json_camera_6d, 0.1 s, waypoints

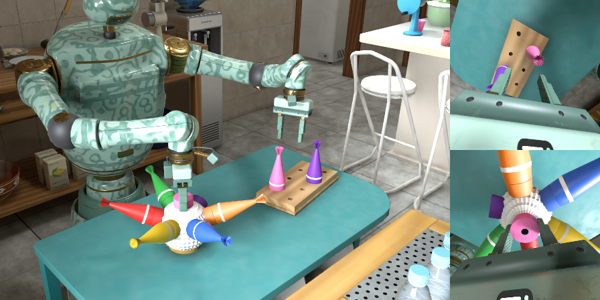R -111 134 1284, 0 90 43, 12 43 -90, 49. L 204 -43 1521, -4 94 33, -90 -18 39, 55. Base. Camera 803, 0 -91 -42
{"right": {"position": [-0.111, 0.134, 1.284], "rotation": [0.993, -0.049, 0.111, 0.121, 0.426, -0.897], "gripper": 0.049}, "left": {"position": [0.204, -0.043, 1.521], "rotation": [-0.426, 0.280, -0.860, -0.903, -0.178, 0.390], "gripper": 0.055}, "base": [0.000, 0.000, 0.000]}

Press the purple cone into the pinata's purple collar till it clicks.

{"right": {"position": [-0.111, 0.131, 1.283], "rotation": [0.990, -0.058, 0.127, 0.139, 0.424, -0.895], "gripper": 0.044}, "left": {"position": [0.250, -0.051, 1.539], "rotation": [-0.427, 0.304, -0.852, -0.904, -0.171, 0.392], "gripper": 0.055}, "base": [0.000, 0.000, 0.001]}
